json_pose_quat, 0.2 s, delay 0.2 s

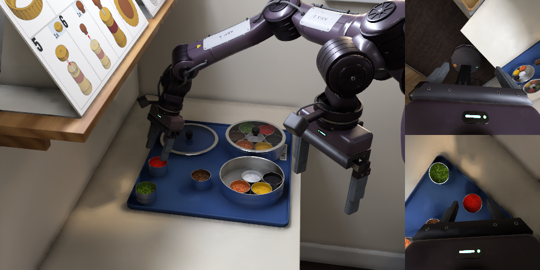R 358 -717 81, 34 3 -94, 8 -100 0, 68. L 369 -72 397, 0 0 -100, 0 -100 0, 110. Base. Camera 880 387 908, -44 -72 -54, -86 52 1
{"right": {"position": [0.358, -0.717, 0.081], "rotation": [0.006, -0.984, -0.038, -0.171], "gripper": 0.068}, "left": {"position": [0.369, -0.072, 0.397], "rotation": [0.000, -1.000, 0.000, 0.001], "gripper": 0.110}, "base": [0.000, 0.000, 0.000]}

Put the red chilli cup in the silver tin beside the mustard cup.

{"right": {"position": [0.358, -0.716, 0.069]}}
